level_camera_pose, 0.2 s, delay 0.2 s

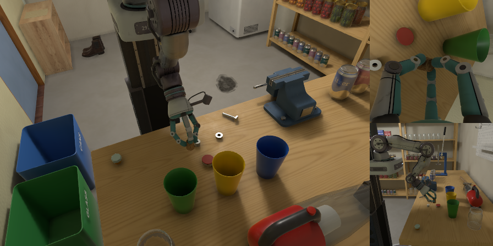R -21 517 471, 25 70 -67, -72 -33 -62, 15, tips 0 -17 122, 7 4 119, -15 9 122. Camera 609, -5 69 73, 100 7 0
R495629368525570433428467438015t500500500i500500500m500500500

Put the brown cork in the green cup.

R493615349520568430425464444000t500508496i499499499m509494495
